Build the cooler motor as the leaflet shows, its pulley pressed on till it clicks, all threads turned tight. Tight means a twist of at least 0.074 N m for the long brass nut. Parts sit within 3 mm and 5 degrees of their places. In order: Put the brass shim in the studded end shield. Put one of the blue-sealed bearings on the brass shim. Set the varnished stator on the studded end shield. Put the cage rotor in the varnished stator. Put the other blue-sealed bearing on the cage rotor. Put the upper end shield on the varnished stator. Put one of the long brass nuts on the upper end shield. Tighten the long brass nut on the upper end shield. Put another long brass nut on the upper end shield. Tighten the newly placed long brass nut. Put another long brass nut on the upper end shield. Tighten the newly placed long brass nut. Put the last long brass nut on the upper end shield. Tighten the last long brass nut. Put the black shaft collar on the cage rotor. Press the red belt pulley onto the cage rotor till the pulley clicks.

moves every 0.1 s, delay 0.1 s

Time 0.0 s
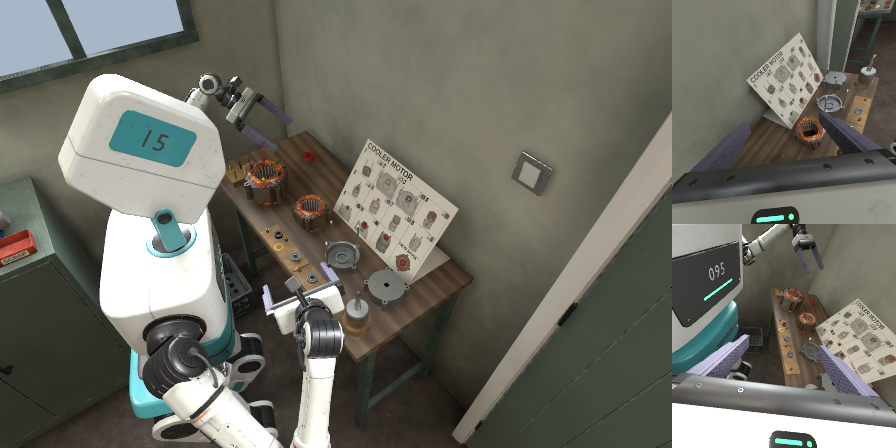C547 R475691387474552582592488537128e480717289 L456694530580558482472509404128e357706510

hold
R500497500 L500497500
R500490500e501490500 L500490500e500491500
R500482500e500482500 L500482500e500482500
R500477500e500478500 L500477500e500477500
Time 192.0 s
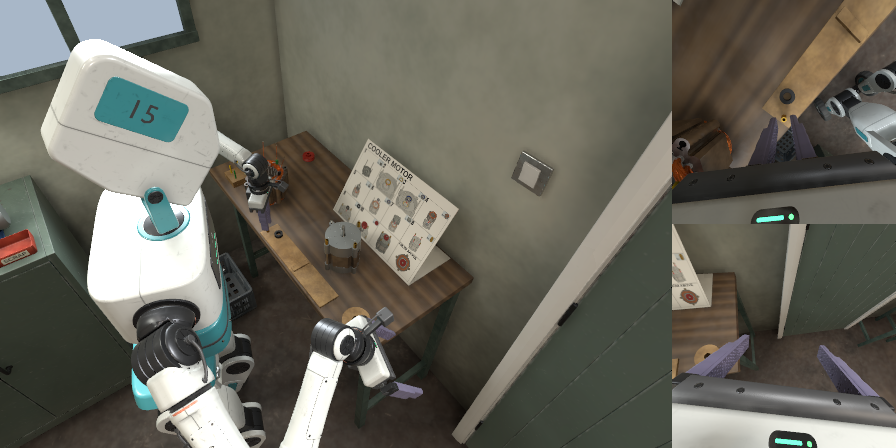C547 R536716347558579519532500405128e470701276 L438765495500600500488500401024e373669521

L500513500
L500510500500499500476
L500506500
hold
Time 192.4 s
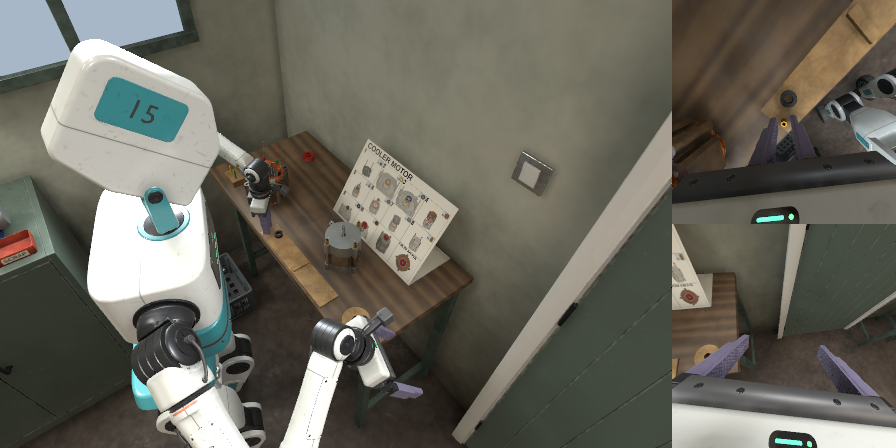C547 R536716347558579519532500405128e470701276 L438770494500600500492500400024e375670521

hold
hold
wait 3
L501494500
L503488499500497500500
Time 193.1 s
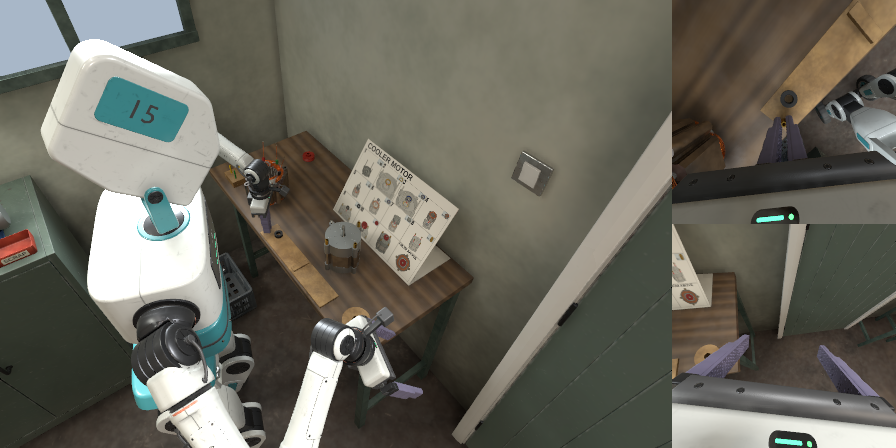C547 R536716347558579519532500405128e470701276 L438770495500600500492500400009e375670521

L511480496500488500500
L522474493500479501500
L532472491500471501500e530501506
L538472489500465500500e537498505
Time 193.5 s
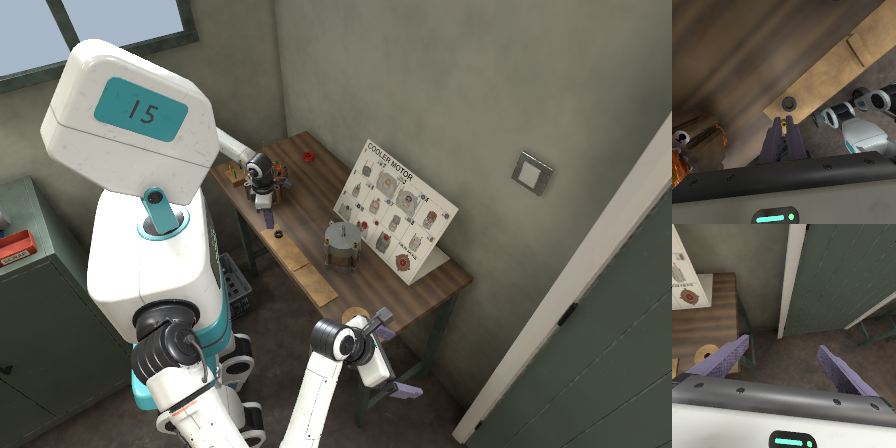C547 R536716347558579519532500405128e470701276 L443762493500600500509500400009e378670522

L540472488500461500500e541499502
L539473488500459500500
L539474488500458500500
L540473488500458499500
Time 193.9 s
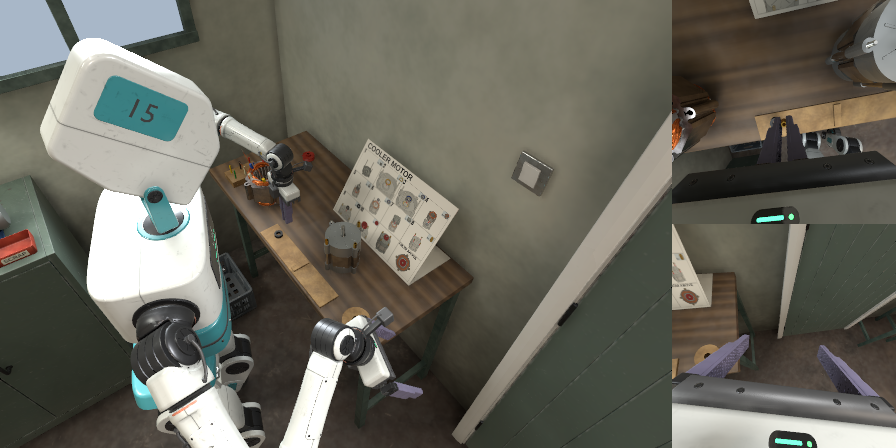C547 R536716347558579519532500405128e470701276 L460749488499600500561500421009e395670523

L540472488500458499500
L539472488500458500500e540491492
L539473488500460500500
L539474488501462500500
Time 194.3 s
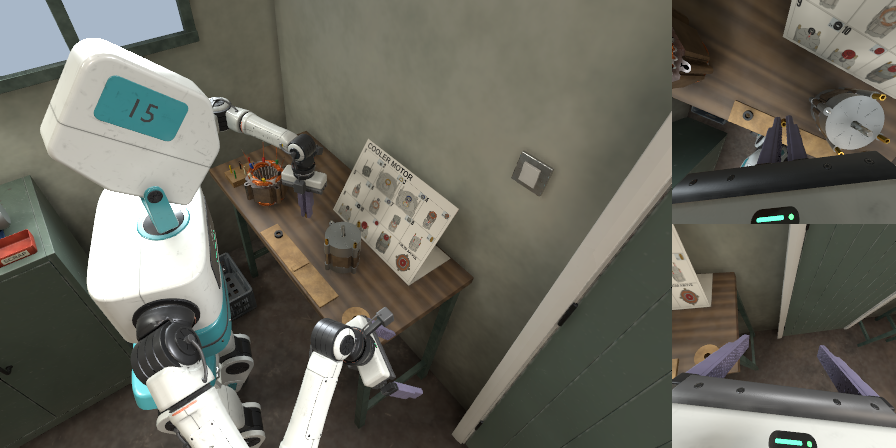C547 R536716347558579519532499405128e470701276 L477737483500600500596500473009e412668520

L535477489500468500500
L529483491500475499500
L520495494500483499500
L511506497500490500500
